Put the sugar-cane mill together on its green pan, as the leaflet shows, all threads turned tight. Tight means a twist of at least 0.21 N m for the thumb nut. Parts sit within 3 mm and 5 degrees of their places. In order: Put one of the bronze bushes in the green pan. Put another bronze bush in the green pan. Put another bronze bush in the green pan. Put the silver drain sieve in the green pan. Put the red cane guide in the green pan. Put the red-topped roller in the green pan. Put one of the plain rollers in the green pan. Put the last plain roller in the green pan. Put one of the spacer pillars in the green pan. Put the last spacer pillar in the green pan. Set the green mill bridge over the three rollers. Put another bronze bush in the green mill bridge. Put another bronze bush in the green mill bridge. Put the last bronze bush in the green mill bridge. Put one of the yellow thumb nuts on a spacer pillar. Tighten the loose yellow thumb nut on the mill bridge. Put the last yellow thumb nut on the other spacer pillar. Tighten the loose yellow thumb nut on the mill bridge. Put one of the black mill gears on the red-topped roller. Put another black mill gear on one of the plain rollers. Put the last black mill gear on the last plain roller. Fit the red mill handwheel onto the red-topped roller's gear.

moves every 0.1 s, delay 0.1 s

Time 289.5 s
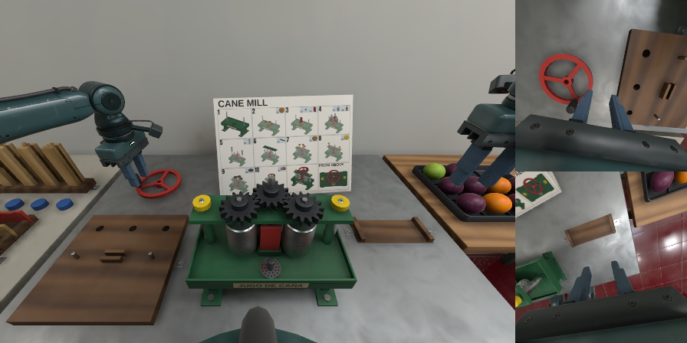C538 R595561316500600500600500490037e633535257 L423592354500600500480500402031e390535286 E500538

L501511514501519500497
L501512514501518500497
L501512514500518500500e511502510
L501511514500519500500
L501511514501519500500
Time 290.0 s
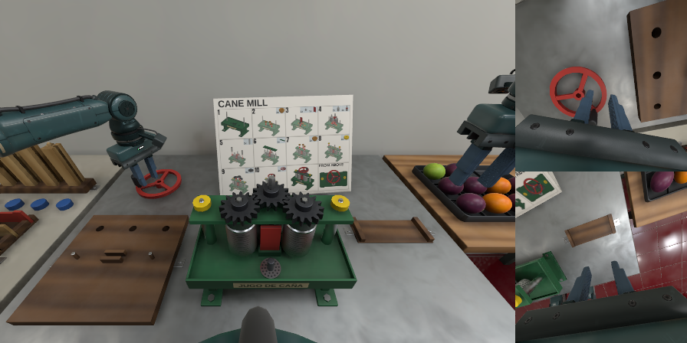C538 R595561316500600501600500490037e633535257 L423599362500600500448500415028e396537292 E500538

L501512514500519500500
L501511513500518500500
L501508510500514500500
L500506507501510500500
L500504505501506500500
